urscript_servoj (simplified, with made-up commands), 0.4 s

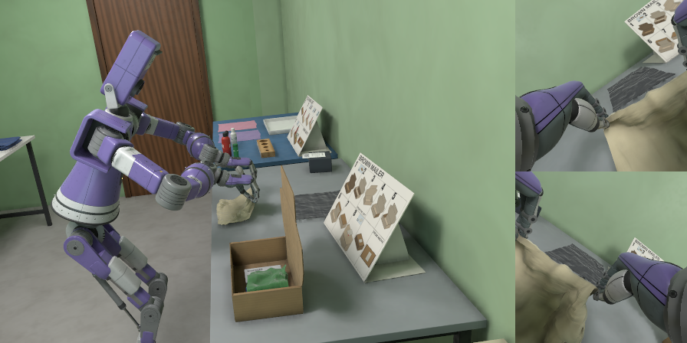R joints 81 37 -85 114 -1 -76 86, 549 -69 93, 39 0 -92, 92 1 39, 0, tips 16 40 125, 23 51 126, 8 49 126, -13 47 122. L joints 79 45 -81 115 1 -70 84, 557 122 98, 40 0 -92, -92 -1 -40, 0, tips 18 -41 125, 23 -52 126, 8 -48 126, -12 -47 122. Torso joints 444. Base. Camera 492 -1744 779, 5 94 -33, 99 -8 -9
right: servoj([1.4197, 0.6496, -1.4903, 1.9856, -0.0103, -1.3262, 1.5052])
right: rq_move(255)
right: set_thumb([0.016, 0.040, 0.125])
right: set_index([0.023, 0.051, 0.126])
right: set_middle([0.008, 0.049, 0.126])
right: set_ring([-0.013, 0.047, 0.122])
left: servoj([1.3845, 0.7894, -1.4213, 2.0129, 0.0102, -1.2275, 1.4662])
left: rq_move(255)
left: set_thumb([0.018, -0.041, 0.125])
left: set_index([0.023, -0.052, 0.126])
left: set_middle([0.008, -0.048, 0.126])
left: set_ring([-0.012, -0.047, 0.122])
set_torso([0.444])
set_base([0.000, 0.000, 0.0000])

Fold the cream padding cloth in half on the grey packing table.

right: servoj([1.3867, 0.6096, -1.4916, 1.8530, -0.1274, -1.2296, 1.5472])
right: set_thumb([0.019, 0.074, 0.108])
right: set_index([0.019, 0.032, 0.117])
right: set_middle([0.005, 0.038, 0.120])
left: servoj([1.3418, 0.7280, -1.4159, 1.8440, -0.1158, -1.1075, 1.5144])
left: set_thumb([0.019, -0.075, 0.108])
left: set_index([0.019, -0.032, 0.117])
left: set_middle([0.005, -0.038, 0.121])
left: set_ring([-0.012, -0.048, 0.122])
